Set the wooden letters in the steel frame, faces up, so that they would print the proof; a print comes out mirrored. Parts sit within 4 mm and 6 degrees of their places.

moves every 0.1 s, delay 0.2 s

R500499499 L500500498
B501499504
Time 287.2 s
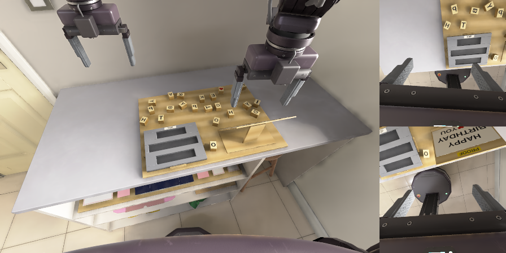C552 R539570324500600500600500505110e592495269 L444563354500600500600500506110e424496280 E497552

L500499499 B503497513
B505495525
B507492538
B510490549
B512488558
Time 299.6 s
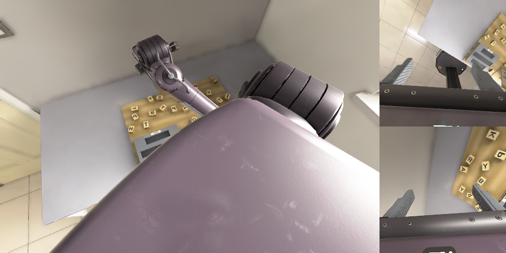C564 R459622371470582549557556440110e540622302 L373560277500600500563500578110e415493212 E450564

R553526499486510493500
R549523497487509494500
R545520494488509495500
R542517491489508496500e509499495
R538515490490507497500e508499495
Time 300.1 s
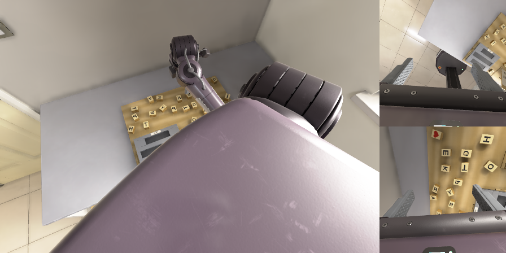C564 R490638373491596528547528417110e543624294 L373560277500600500563500578110e415493212 E450564

R534513490491507498500e506500494
R530511489492506498500e505500495
R525508489493505499500e504499496
R521506490494505499500
R518505492495504499500
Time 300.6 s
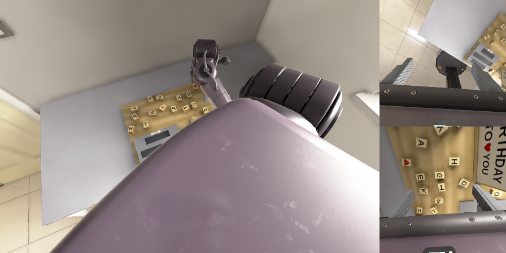C564 R510647369499600510536509407110e547623289 L373560277500600500563500578110e415493213 E450564

R514504493496503500500
R509503495497502500500
R505501496
hold
R501499499
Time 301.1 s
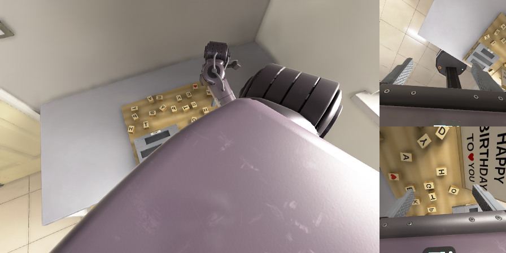C564 R519650365500600500529501404110e548623287 L373560277500600500563500578110e414493213 E450564

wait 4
R500499498
R501499497
hold
hold
R500499499
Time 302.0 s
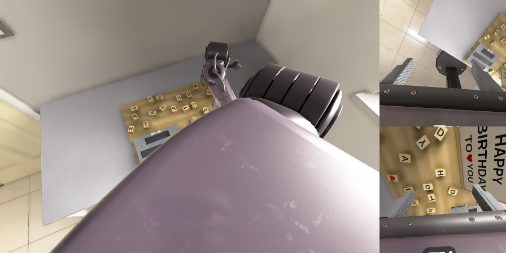C564 R520650364500600500529500404110e549623286 L373560277500600500563500578110e414493213 E450564

hold
R500503499500500500460
R500514499500500500460
R500528499500500500460
R500541499
R500546499500500500460
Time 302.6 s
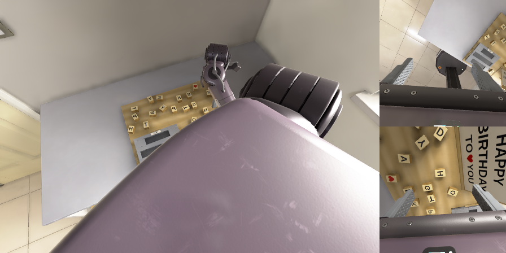C564 R520653364500600500529500404110e548623285 L373560277500600500563500578110e414493213 E450564

R500537499500500500464
R500523499
R501510498
hold
hold
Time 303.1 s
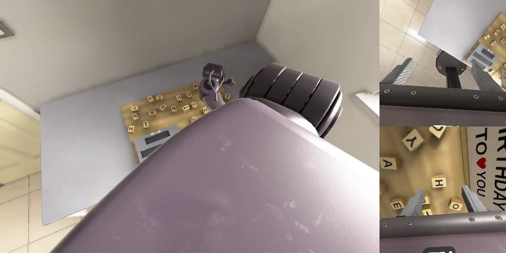C564 R520673364500600499529499404070e539625279 L373560277500600500563500578110e415493213 E450564

hold
hold
R500499500
hold
hold
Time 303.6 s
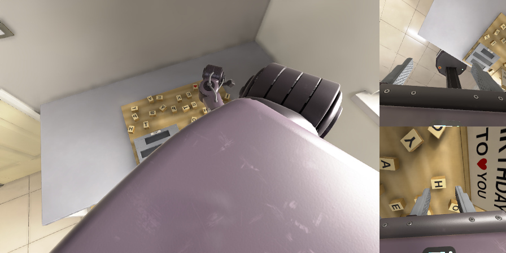C564 R520673364500600500529500404046e539625279 L373560277500600500563500578110e415493213 E450564

hold
R499507503
R497515506
R497518504
R500519501
R501518499
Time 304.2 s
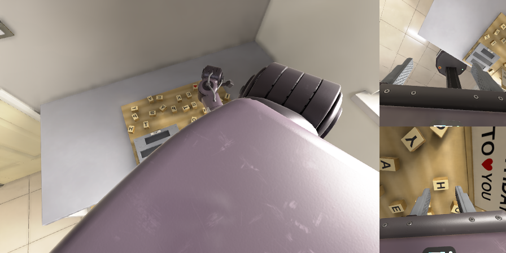C564 R519677366500600499529499404046e537625280 L373560277500600500563500578110e414493213 E450564

R500515498
R501510499
R501506499
hold
R500500499
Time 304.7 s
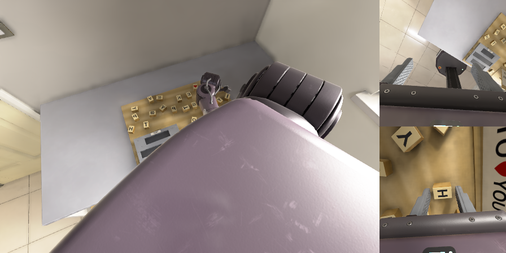C564 R519686366500600499529500404046e531625280 L373560277500600500563500578110e415493213 E450564

hold
hold
R500499499500500500474
hold
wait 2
R501499499
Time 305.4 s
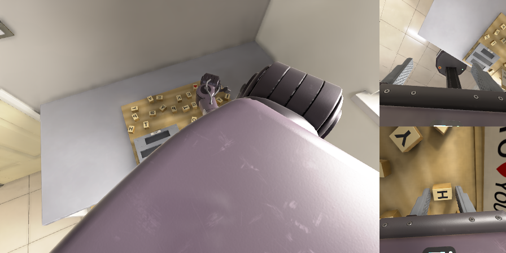C564 R519687366500600499529500404046e531625280 L373560277500600500563500578110e415493213 E450564

hold
R501492499
R500479499
R497473497500494500500
R493478493500485500500
